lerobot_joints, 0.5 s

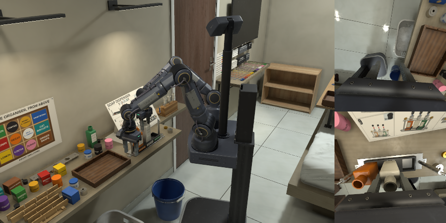R joints -16 53 27 85 -42 66 81, 464 47 137, -1 0 -100, -35 -94 0, 49. L joints -5 18 -40 96 -6 59 45, 401 437 195, 0 0 -100, 97 -26 0, 55. Torso joints 583. Base. Camera -123 1586 982, 25 -88 -41, -96 -26 -2
{"right_j1.pos": -15.9, "right_j2.pos": 53.4, "right_j3.pos": 27.2, "right_j4.pos": 84.7, "right_j5.pos": -41.9, "right_j6.pos": 65.9, "right_j7.pos": 80.7, "right_grip.pos": 45, "left_j1.pos": -5.1, "left_j2.pos": 18.4, "left_j3.pos": -40.3, "left_j4.pos": 95.6, "left_j5.pos": -5.7, "left_j6.pos": 59.4, "left_j7.pos": 44.7, "left_grip.pos": 50, "t1.pos": 582.8, "forward.pos": 0.0, "left.pos": 0.0, "turn_left.pos": 0.0}

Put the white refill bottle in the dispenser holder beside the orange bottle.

{"right_j1.pos": -15.7, "right_j2.pos": 54.6, "right_j3.pos": 26.5, "right_j4.pos": 85.2, "right_j5.pos": -42.5, "right_j6.pos": 64.2, "right_j7.pos": 81.0, "right_grip.pos": 36, "left_j1.pos": -5.1, "left_j2.pos": 18.4, "left_j3.pos": -40.3, "left_j4.pos": 95.6, "left_j5.pos": -5.7, "left_j6.pos": 59.4, "left_j7.pos": 44.7, "left_grip.pos": 50, "t1.pos": 582.9, "forward.pos": 0.0, "left.pos": 0.0, "turn_left.pos": 0.0}
